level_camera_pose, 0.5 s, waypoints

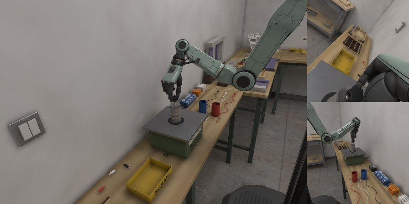R 69 435 918, 0 100 0, -64 0 -77, 21, tips 20 28 149, 20 82 150, 8 54 76, -13 52 68. Camera 1507, -4 44 90, 100 9 0
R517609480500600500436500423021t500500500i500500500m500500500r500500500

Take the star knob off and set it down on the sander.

R506614496500600500418500443005t500525493i504473492
